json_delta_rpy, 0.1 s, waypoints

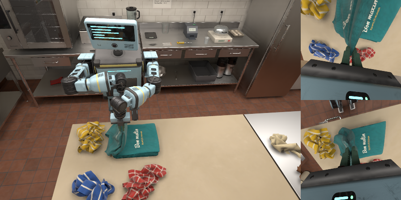R 344 20 1111, 1 0 -100, -1 100 0, 7. L 574 13 1115, 1 0 -100, 0 100 0, 8. Base. Camera 1308 86 2004, -74 10 -67, 11 99 3

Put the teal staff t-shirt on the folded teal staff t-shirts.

{"right": {"position": {"x": -0.9, "y": 24.5, "z": -15.5}, "rotation": {"roll": -0.2, "pitch": 0.0, "yaw": 0.3}, "grip": 0.04}, "left": {"position": {"x": 0.0, "y": 25.2, "z": -16.2}, "rotation": {"roll": 0.1, "pitch": 0.0, "yaw": 0.9}, "grip": 0.05}, "base": {"forward": 0.0, "left": -0.5, "turn_left": 0.0}}
